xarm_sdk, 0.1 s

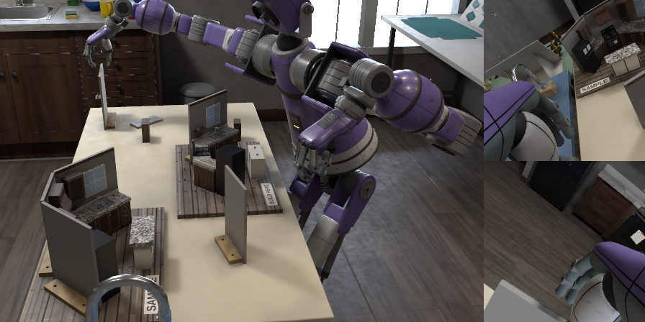R 355 -737 228, 1 0 -100, 91 -42 1, 31, tips 15 24 124, 24 69 125, 7 69 125, -10 40 66. L 346 424 287, 0 0 -100, -99 17 0, 21, tips 15 -29 124, 24 -65 125, 6 -64 125, -10 -40 66. Base. Camera 1062 1201 831, -51 -74 -44, -83 56 1
right.set_servo_cartesian([354.9, -736.7, 228.1, 179.7, 0.0, 65.4])
right.set_gripper_position(271)
right.move_thumb(14.8, 23.8, 124.2)
right.move_index(23.5, 69.4, 125.0)
right.move_middle(6.6, 69.4, 125.0)
right.move_ring(-10.1, 40.1, 65.9)
left.set_servo_cartesian([345.5, 423.7, 286.8, -179.7, -0.1, -99.8])
left.set_gripper_position(187)
left.move_thumb(15.4, -28.6, 124.5)
left.move_index(23.7, -64.9, 125.4)
left.move_middle(6.1, -64.4, 125.4)
left.move_ring(-9.9, -39.8, 66.1)
base.move(0.0, 0.0, 0.0)

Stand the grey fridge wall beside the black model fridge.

right.set_servo_cartesian([354.0, -737.4, 213.1, 179.9, -0.1, 65.3])
right.set_gripper_position(189)
right.move_thumb(14.8, 28.7, 124.2)
right.move_index(23.5, 65.4, 125.0)
right.move_middle(6.6, 64.5, 125.0)
right.move_ring(-10.1, 40.4, 65.9)
left.move_thumb(15.3, -28.7, 124.5)
left.move_index(23.6, -64.9, 125.3)
left.move_middle(6.0, -64.5, 125.3)
left.move_ring(-9.9, -39.8, 66.2)
base.move(-0.1, 0.1, 0.0)
